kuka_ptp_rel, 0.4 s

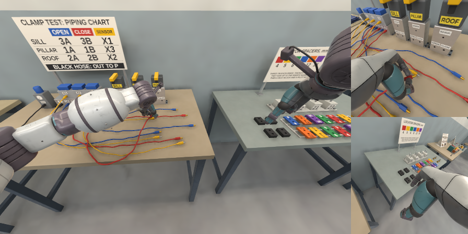R joints 126 83 -81 139 68 -104 114, 540 -392 258, 14 17 -98, 50 -86 -7, 60, tips 22 3 153, 21 113 154, 9 54 92. L joints 98 37 -74 104 43 -94 123, 801 94 62, 17 -34 -92, -59 -79 18, 0, tips 24 -42 133, 27 -70 136, 9 -56 80. Torso joints 420. Base. Head -4 40. Camera 227 -6 532, 76 -5 -64, -7 -100 0

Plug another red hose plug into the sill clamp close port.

R: PTP_REL {A1 0.08, A2 -0.04, A3 0.06, A4 0.00, A5 0.07, A6 -0.08, A7 0.01}
R: GRIP(60.7)
L: PTP_REL {A1 -0.19, A2 2.89, A3 3.28, A4 -6.42, A5 4.39, A6 -3.10, A7 5.16}
L: GRIP(0.0)
L: SET_thumb({thumb_x 0.5, thumb_y -2.5, thumb_z -0.5})
L: SET_index({index_x 0.0, index_y 1.0, index_z -0.5})
L: SET_middle({middle_x 0.0, middle_y 0.0, middle_z -1.0})
